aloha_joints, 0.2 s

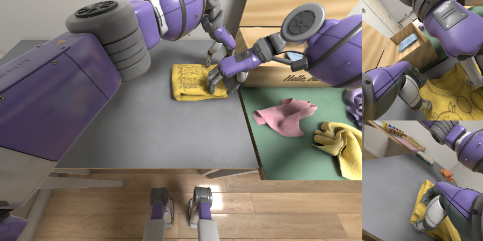R joints 101 57 -66 103 111 -68 -52, 485 -145 35, -1 9 -100, 0 100 9, 50, tips 15 14 124, 21 79 125, 4 80 126, -13 80 121. L joints 121 -11 -83 31 104 -69 -49, 619 -145 35, -1 10 -99, -7 99 10, 50, tips 15 -14 124, 21 -79 126, 4 -79 126, -13 -80 122. Torso joints 279. Base. Head 0 62. Camera 188 0 361, 47 0 -88, 0 -100 0
[2.107, -0.184, -1.445, 0.536, 1.809, -1.197, -0.858, 0.52, 0.015, -0.014, 0.124, 0.021, -0.079, 0.126, 0.004, -0.079, 0.126, -0.013, -0.080, 0.122, 1.763, 0.996, -1.156, 1.797, 1.929, -1.184, -0.915, 0.52, 0.015, 0.014, 0.124, 0.021, 0.079, 0.125, 0.004, 0.080, 0.126, -0.013, 0.080, 0.121, 0.279, 0.000, 0.000, 0.000, -0.001, 1.083]

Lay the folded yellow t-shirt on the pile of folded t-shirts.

[2.089, -0.198, -1.448, 0.512, 1.797, -1.188, -0.874, 0.52, 0.015, -0.014, 0.124, 0.021, -0.079, 0.126, 0.004, -0.079, 0.126, -0.013, -0.080, 0.122, 1.728, 0.999, -1.153, 1.786, 1.935, -1.160, -0.952, 0.52, 0.015, 0.014, 0.124, 0.021, 0.079, 0.125, 0.004, 0.080, 0.126, -0.013, 0.080, 0.121, 0.279, 0.000, 0.000, 0.000, -0.001, 1.082]
